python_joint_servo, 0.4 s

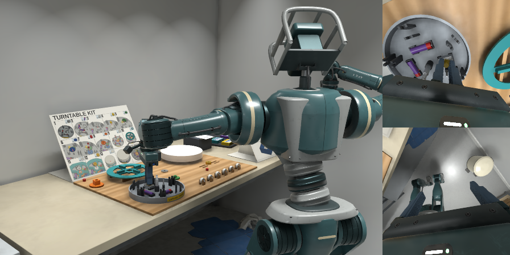R joints 124 74 -93 127 -63 108 -123, 305 -295 262, -1 1 -100, 0 -100 -1, 110. L joints 96 113 -105 119 -97 82 -77, 245 506 48, 1 1 -100, 99 10 1, 13. Torso joints 386. Base. Camera -1096 687 531, 95 -25 -20, -25 -97 1
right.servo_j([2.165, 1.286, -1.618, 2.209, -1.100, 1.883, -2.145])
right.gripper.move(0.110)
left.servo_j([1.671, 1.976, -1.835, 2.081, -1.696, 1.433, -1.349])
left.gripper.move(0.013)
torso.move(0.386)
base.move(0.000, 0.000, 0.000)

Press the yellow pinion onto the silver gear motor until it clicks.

right.servo_j([2.168, 1.284, -1.615, 2.206, -1.096, 1.887, -2.144])
left.servo_j([1.665, 1.983, -1.808, 2.089, -1.681, 1.454, -1.351])
left.gripper.move(0.000)
